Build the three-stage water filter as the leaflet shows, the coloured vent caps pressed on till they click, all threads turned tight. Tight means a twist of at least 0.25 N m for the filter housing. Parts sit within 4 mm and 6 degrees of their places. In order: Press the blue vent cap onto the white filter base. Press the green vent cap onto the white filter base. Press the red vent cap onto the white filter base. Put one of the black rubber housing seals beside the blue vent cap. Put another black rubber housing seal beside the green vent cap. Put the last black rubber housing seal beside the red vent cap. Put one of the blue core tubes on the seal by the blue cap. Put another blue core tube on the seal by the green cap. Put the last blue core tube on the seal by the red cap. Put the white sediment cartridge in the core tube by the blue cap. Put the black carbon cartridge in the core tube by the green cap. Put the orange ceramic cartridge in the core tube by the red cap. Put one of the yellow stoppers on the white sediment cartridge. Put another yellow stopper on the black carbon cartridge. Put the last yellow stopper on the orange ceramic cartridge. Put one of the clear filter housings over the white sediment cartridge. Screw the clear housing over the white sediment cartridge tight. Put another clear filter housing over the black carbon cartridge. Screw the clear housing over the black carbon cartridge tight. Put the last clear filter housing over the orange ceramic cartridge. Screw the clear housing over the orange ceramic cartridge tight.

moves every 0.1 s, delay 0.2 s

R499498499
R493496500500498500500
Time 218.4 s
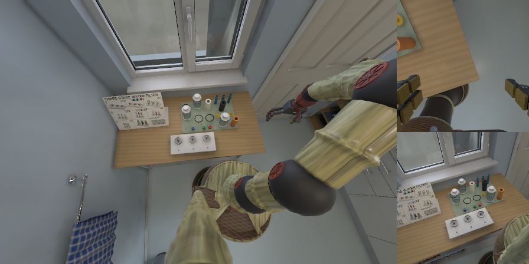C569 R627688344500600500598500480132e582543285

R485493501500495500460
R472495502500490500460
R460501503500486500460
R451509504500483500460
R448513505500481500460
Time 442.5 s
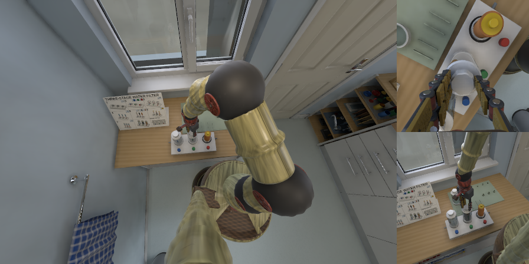C569 R490713334500600500551500414040e518552291

R500499499500562500500
R500499499500558500500
R500499499500538500500
hold
hold
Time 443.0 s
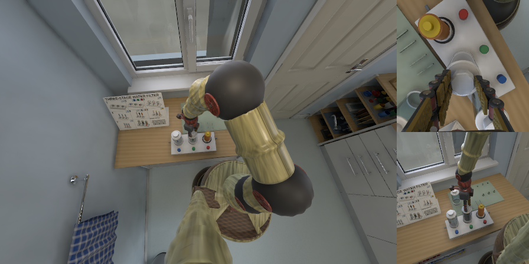C569 R490714334500600500449500414040e518552291

R501499499500503500500
hold
hold
hold
R501499499500503500516
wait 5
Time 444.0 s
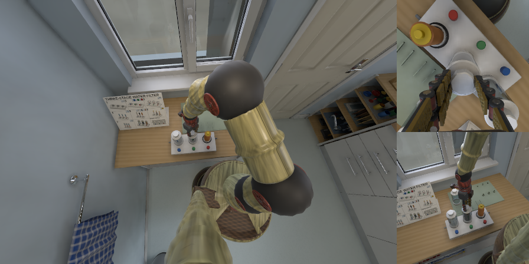C569 R490714334500600500439500421041e518552292

hold
hold
R501492498
R501482498
R499475503500493500500
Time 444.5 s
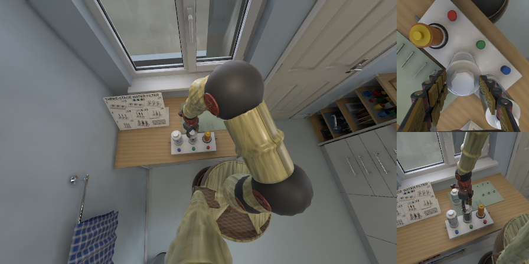C569 R490714334500600500437500422056e518552292

R498476511500481500500
R497483518500471500500
R495490523500466500500
R495496523500465500500
R495498523500465500500
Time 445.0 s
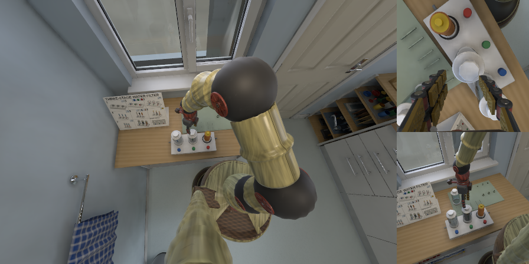C569 R488704341500600500468500405056e521548290

R496498522500465500500
R496499522500464500500
R496500522501464500500
R496500523501464500500
R496501522500464500500
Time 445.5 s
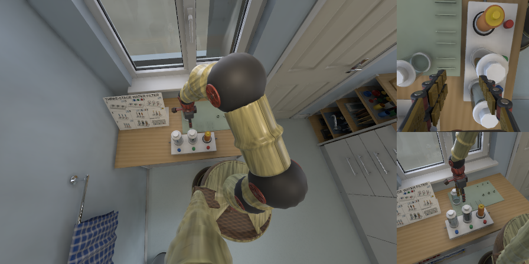C569 R486704352500600499524499403056e519551295

R495501523500465501503
R495502522500465501500
R496502523501464500503
R496502523501464500500
R496502522501464500500
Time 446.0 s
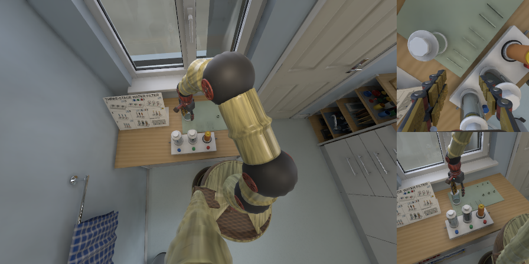C569 R483706363500600499576499435056e518556302

R496502522500465500500
R495502522501464500500
R495503523501464501500
R495504522501464501500
R496505522500466500500
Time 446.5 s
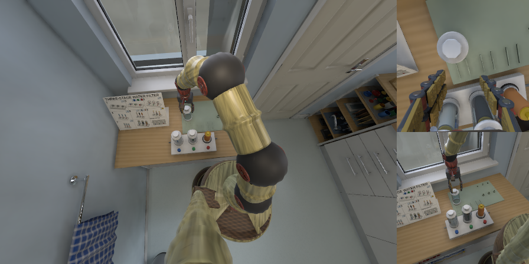C569 R481708375501600499600499493059e515562309

R496505521500467500500
R497506518501472500500
R498508513501478501500
R499506507501486501500
hold
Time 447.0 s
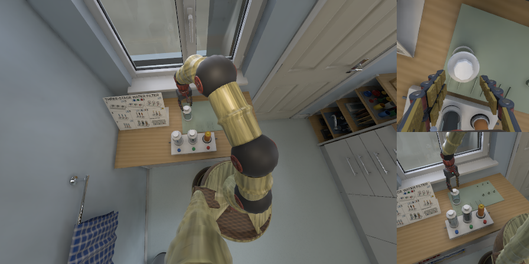C569 R479712387500600499586500550059e513571317

hold
R501498499500500500500
R501498499
hold
R500500499
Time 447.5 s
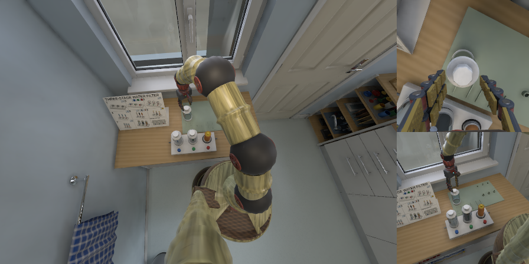C569 R478713388500600499583500555059e513572318

R500508499501499500500
R500517499501498500460
R501520499500498500460
R501517499500499500460
R501509499
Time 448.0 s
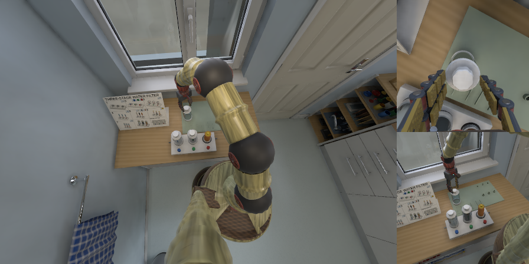C569 R478718388500600500582500557059e512574319

R501502498501500500460
R501498498501500500461
R501497498500500500490
R501497499500500500490
R500497500500500500490
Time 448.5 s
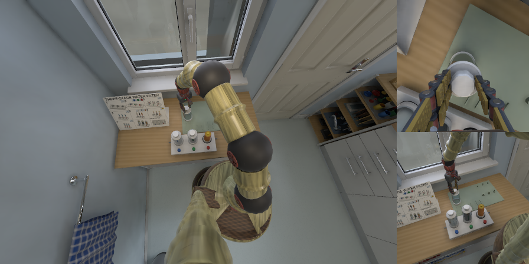C569 R478722388500600500582500557041e511577320

hold
hold
hold
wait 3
R502487497500498500500
R504475494500495500500
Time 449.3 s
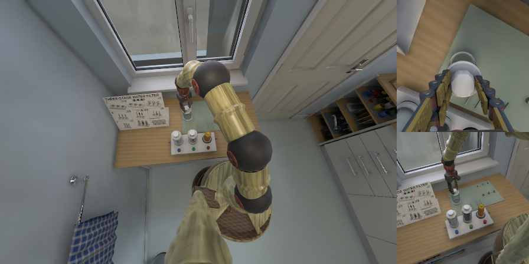C569 R478722388501600500582500557040e511577320

R510464488500485501500
R516462480500475500500
R519464476500467500500
R520468474500464500500
R520472474499464500500
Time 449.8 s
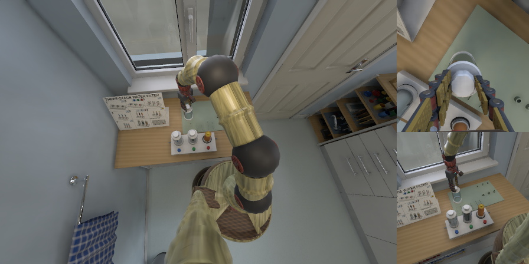C569 R482711384500600500570500572040e516567314

R520474474499464499500
R520476474499463499500
R520476474500463499500
R521476474500464500500
R521475474500464500500
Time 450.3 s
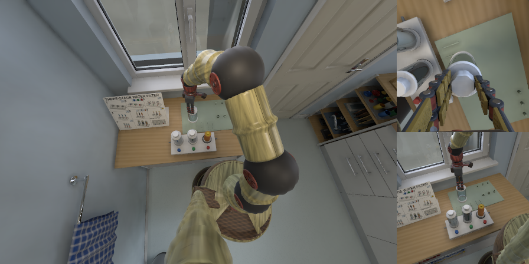C569 R491697371500600500513500599040e523554302

R520476474499464500500
R520476474499463499500
R520477474500463499500
R520477474500464500500
R520478473499464500500
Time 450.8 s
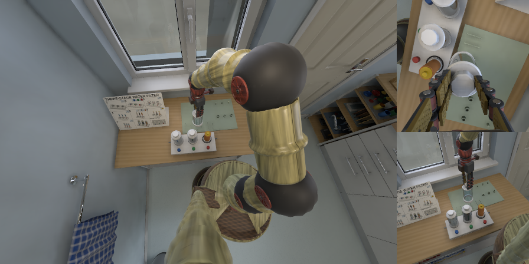C569 R502685358500600500446500584040e532541286

R521478474499464499500
R521481474500464499500
R520484475500464500500
R519490475499465500500
R518496478499468500500
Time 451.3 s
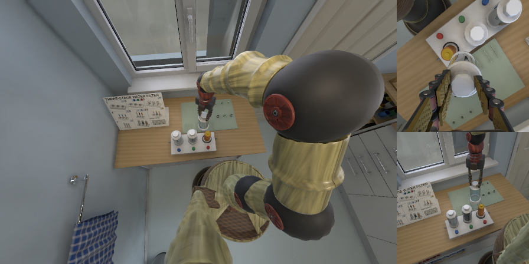C569 R511676347500600501409500541040e538535274

R514506483500477499500
R509513489500485500500
R504511494
R501504497500497500500
hold
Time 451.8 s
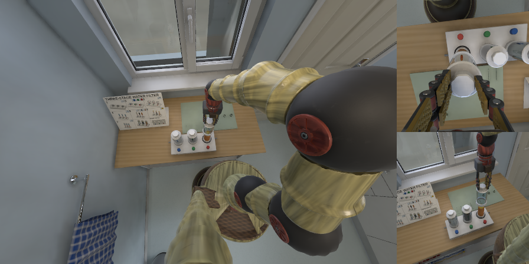C569 R518677338500600500400500495040e542533268

hold
hold
hold
R502504499
R502510498500501500500
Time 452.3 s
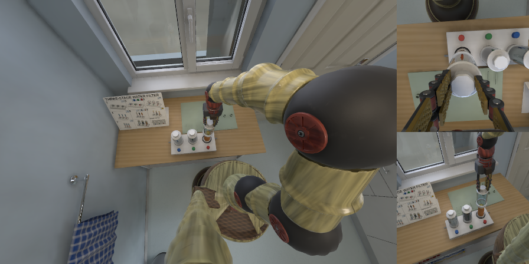C569 R518678337500600500400500492040e542533268

R501517498
R501520499
R501528498
R501535498
R501540498
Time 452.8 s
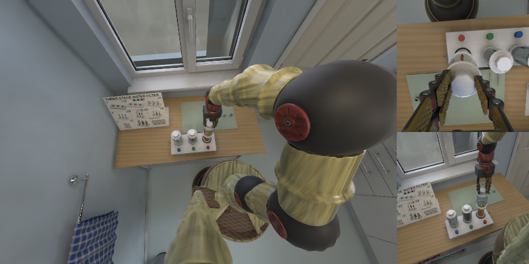C569 R518685337500600500400500493040e540536273

R501540499
R501535498
R501527498
R501517498
R501510498
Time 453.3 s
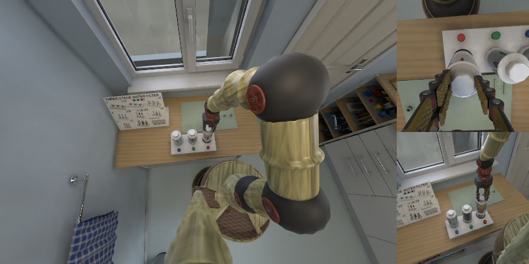C569 R518705337500600499400500493040e535545287

R501506498
R501505499
hold
hold
R500501499500524500500
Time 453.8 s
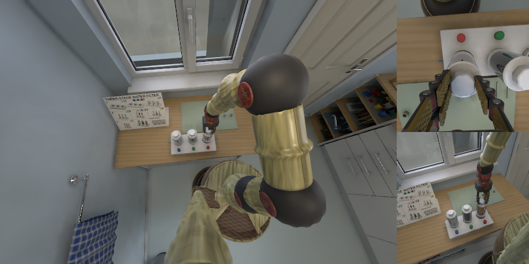C569 R518711337500600500400500493040e534548291

R500501499500549500500
R501500499500562500500
R501500499500563500500
R501500499500563500500
R501500499500563500500
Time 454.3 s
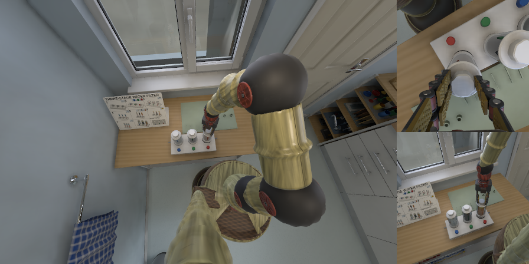C569 R518711337500600500410500544040e534549292

R501500499500563500500
R501500499500564500500
R502500499500564500500
R502500499500563500500
R502500499500563500500
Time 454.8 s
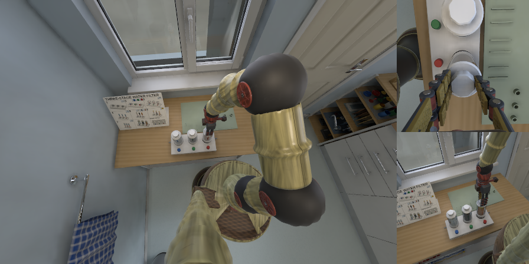C569 R518712337500600500499500600040e534549292

R502500499500564500500
R502500498500564500500
R502500498500563500500
R502500498500563500500
R502500498500563500500
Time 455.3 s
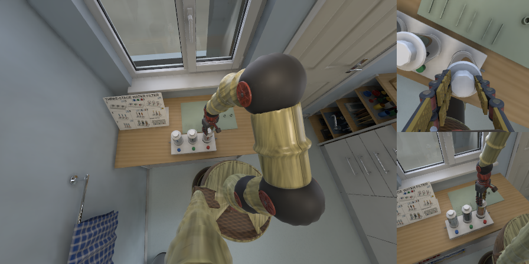C569 R518712337500600500589500546040e534549292

R501500498500564500500
R501500498500564500500
R501499498500563500500
R501499498500563500500
R501499498500563500500
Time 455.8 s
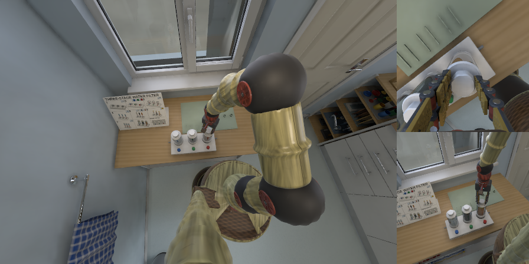C569 R518712337500600500581500442040e534549292

R500499498500563500500
R500499498500563500500
R500499498500563500500
R500499498500563500500
R500500498500559500517
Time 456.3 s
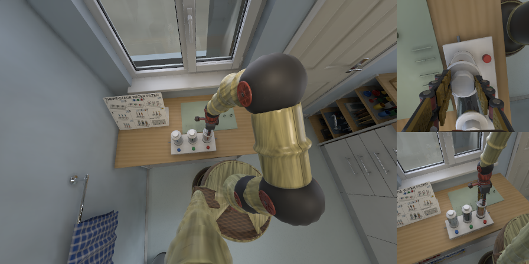C569 R519712337500600500484500401040e534549292

R500500499500538500500
R500499499500515500500
hold
hold
hold
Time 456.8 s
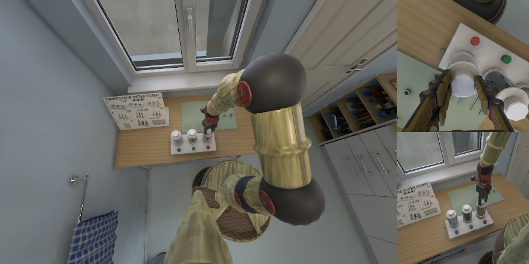C569 R518712337500600500419500441040e533549292

hold
R502499498500500500500
R502498498500496500500
R501496499500476500500
R500494500500454500500
